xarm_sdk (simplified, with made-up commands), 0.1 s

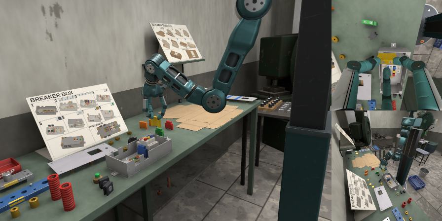R 460 95 149, 0 0 -100, -85 53 0, 24, tips 0 -25 152, 22 13 152, -10 6 147. Base. Camera -150 811 433, 58 -77 -27, -81 -59 -6
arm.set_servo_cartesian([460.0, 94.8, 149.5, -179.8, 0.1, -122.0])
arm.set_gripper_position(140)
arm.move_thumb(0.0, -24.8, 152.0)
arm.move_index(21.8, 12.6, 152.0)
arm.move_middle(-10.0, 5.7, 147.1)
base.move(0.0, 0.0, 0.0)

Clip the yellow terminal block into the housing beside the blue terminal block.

arm.set_servo_cartesian([453.2, 156.2, 162.7, -180.2, 0.3, -122.3])
arm.set_gripper_position(57)
arm.move_thumb(0.0, -14.6, 148.2)
arm.move_index(9.7, 5.5, 146.9)
arm.move_middle(-9.7, 6.0, 147.1)
